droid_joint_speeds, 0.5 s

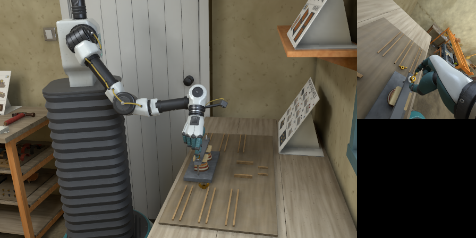R joints 29 23 67 -17 -102 94, 450 -520 927, 0 0 -100, -34 -94 0, 22, tips 15 21 125, 15 72 125, 7 45 63, -10 42 56, -22 42 51. Torso joints 440. Base. Camera 262 -1741 1486, 9 94 -32, 99 -11 -4

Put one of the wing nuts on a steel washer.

[0.00, 0.00, 0.00, 0.00, 0.00, 0.00, 0.64, -0.001, -0.037, 0.004, -0.002, 0.034, 0.004, 0.000, -0.001, 0.009, 0.001, -0.004, 0.006, 0.000, -0.003, 0.006, 0.000, 0.000, 0.000, 0.000]
